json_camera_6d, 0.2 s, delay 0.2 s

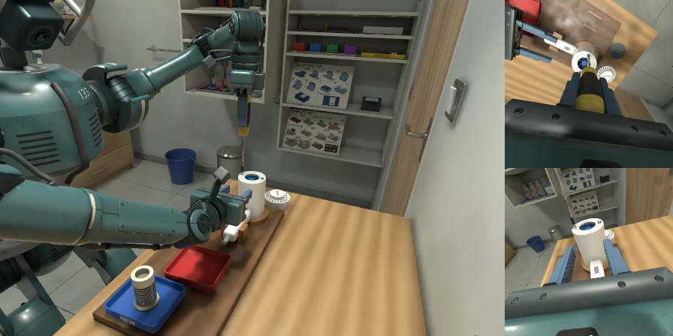R -36 57 706, 35 -23 91, 93 19 -31, 46. L -21 -120 739, -4 90 43, 15 -42 90, 29. Base. Camera 508, 3 -90 -43
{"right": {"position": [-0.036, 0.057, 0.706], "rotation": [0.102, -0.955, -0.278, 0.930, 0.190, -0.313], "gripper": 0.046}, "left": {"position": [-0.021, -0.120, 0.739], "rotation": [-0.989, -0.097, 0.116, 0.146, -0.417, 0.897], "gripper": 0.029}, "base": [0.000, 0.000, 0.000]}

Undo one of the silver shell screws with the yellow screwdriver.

{"right": {"position": [-0.036, 0.057, 0.706], "rotation": [0.102, -0.955, -0.278, 0.931, 0.190, -0.313], "gripper": 0.046}, "left": {"position": [-0.021, -0.120, 0.738], "rotation": [-0.429, -0.396, 0.812, 0.903, -0.152, 0.402], "gripper": 0.018}, "base": [0.000, 0.000, 0.000]}
